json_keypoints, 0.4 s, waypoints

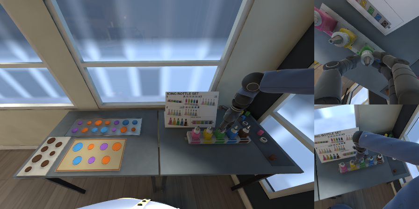R 660 -329 925, 0 -1 -100, 74 -67 0, 29, tips 0 -26 177, 15 25 178, -15 25 178. Base. Camera 138 12 1526, 73 17 -66, 23 -97 -1
{"arm": {"points": [660.1, -328.1, 1045.5, 641.8, -312.8, 925.4, 677.8, -345.7, 925.6], "thumb": [0.0, -26.4, 177.0], "index": [15.2, 24.8, 178.1], "middle": [-15.2, 24.8, 178.4]}, "base": [0.0, 0.0, 0.000]}

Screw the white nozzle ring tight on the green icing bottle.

{"arm": {"points": [662.1, -327.5, 1045.9, 654.5, -315.2, 925.9, 667.9, -341.3, 925.9], "thumb": [0.0, 0.1, 165.1], "index": [15.2, 5.8, 170.4], "middle": [-15.2, 5.0, 169.9]}}
